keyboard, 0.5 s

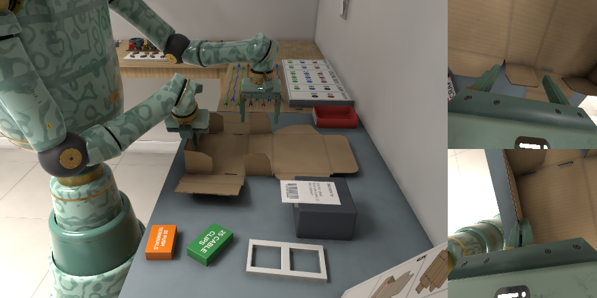R -95 481 882, 7 88 47, 99 -2 -12, 3. L 101 459 977, -1 100 1, -99 -1 11, 90. Base. Camera 518, -1 50 87, 100 2 0

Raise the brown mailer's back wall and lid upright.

R> x2 L> a19 f1 w3
